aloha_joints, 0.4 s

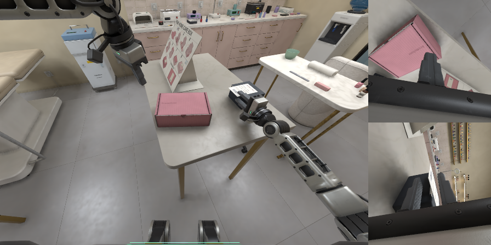R joints 11 36 -17 95 54 -7 -106, 591 -253 75, 95 32 -5, 5 2 100, 30. L joints 116 35 -112 89 -69 74 4, 514 146 202, 14 -14 -98, 71 70 0, 0. Torso joints 414. Base. Head 0 49. Camera 118 0 435, 66 0 -75, 0 -100 0
[2.032, 0.610, -1.951, 1.549, -1.210, 1.286, 0.062, 0.00, 0.189, 0.628, -0.303, 1.653, 0.934, -0.128, -1.855, 0.27, 0.414, 0.000, 0.000, 0.000, 0.001, 0.850]

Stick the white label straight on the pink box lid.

[2.031, 0.610, -1.951, 1.549, -1.210, 1.286, 0.061, 0.00, 0.207, 0.623, -0.314, 1.637, 0.934, -0.128, -1.854, 0.27, 0.414, 0.000, 0.000, 0.000, 0.001, 0.849]
